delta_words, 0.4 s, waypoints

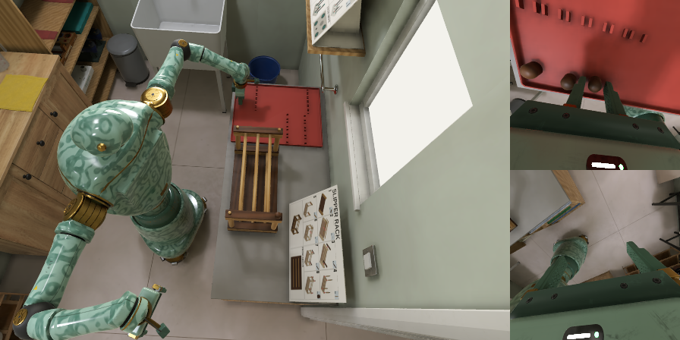R -278 987 -11, 0 100 0, -35 0 -94, 110. L -36 1271 1029, 0 100 0, -5 0 -100, 34. Base. Camera 1297, 3 90 43, 100 -3 0

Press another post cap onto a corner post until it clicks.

R right 0 tipaway 0 L down 6 tipaway 0 B500499500
